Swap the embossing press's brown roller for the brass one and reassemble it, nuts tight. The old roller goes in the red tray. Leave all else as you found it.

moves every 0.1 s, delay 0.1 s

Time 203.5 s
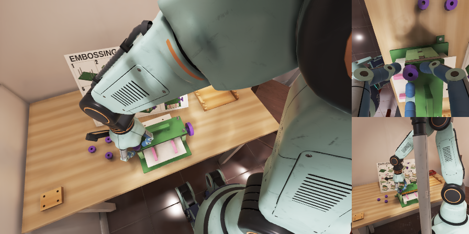C559 R468626300500600501518499598037t500474646i524513646m477513646e530507274 E478560

R500500500500443500500
R500500500500442500500
R500500501499442500500m499504501
R500500501499442500500t500500501m499501501
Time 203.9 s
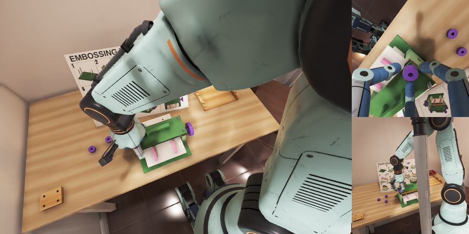C559 R468626300500600500436500577037t500474646i523513646m478513646e530507274 E478560

R500500500500442500500
R500500500500442500500
R500500500500442500500
R500500500500442500500
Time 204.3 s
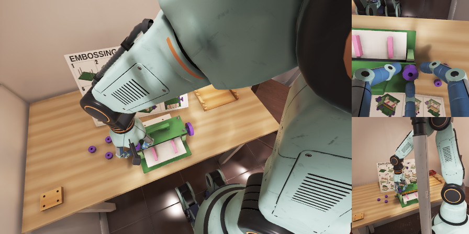C559 R468626300500600500400500500037t500474647i523513646m477513647e530507275 E478560

R500500500500442500500
R499500500500442500500
R500500500500441500500
R500500500500443500500
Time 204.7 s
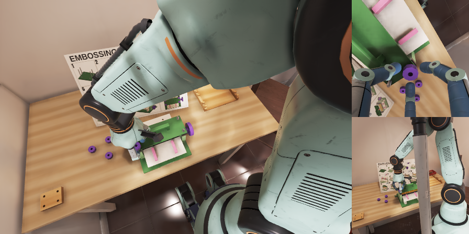C559 R468626300500600500437500422037t500474647i523513646m477513647e530507275 E478560

R500500500500442500500
R500502500500443500500
R500503500500441501500t500506500i495498501m506497500
R500503500500442501500i490495501m509495500
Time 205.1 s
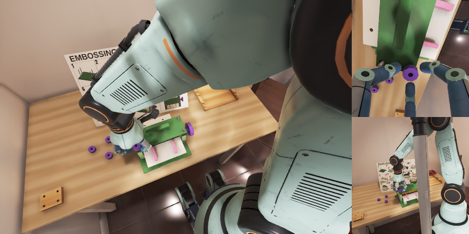C559 R468626300501600500520500402037t500474647i523513646m477513647e529507275 E478560

R500503500500447500500t500506500i494497500m505497500
R500502500500466500500t500506499i494497499m505497499
R500501500500488500500t500504498i495497497m505497497
Rt500507496i490492494m511494494
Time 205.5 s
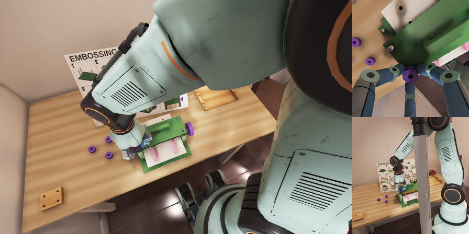C559 R468627300501600500573499432024t500481647i517511647m482510647e529507275 E478560

Rt500508495i489491493m513494493
Rt500508496m512495494
Ri490492495m511495495
hold
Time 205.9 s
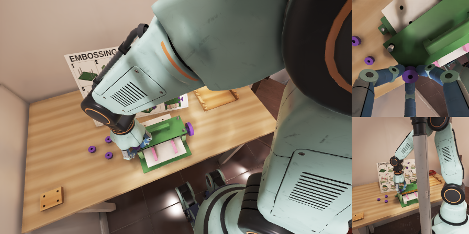C559 R468627300501600500574499432022t500481646i516511646m484509646e529508275 E478560

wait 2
R499499500
hold
Ri490491494
Rt500509496i489490493m512493494
Rt500511496i487489492m514492493
R499499501500513500500t500512495i485488491m515492492
